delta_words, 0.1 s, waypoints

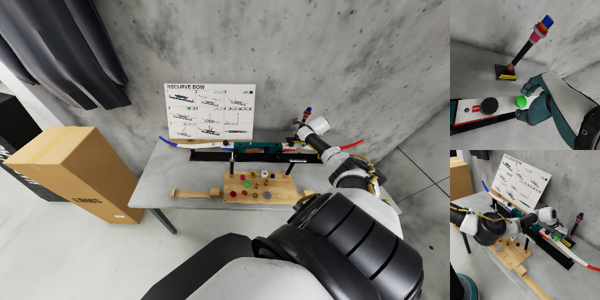R 466 614 628, 1 100 1, 59 -2 81, 37, tips 15 20 124, 23 73 126, 6 73 125, -10 40 66, -21 39 60. Base. Head -34 47. Camera 756, 0 73 68, 100 0 0

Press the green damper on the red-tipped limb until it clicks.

R down 8 away 2 open 1t500500500i500500500m500500500r500500500l500500500 B500500500 E501500
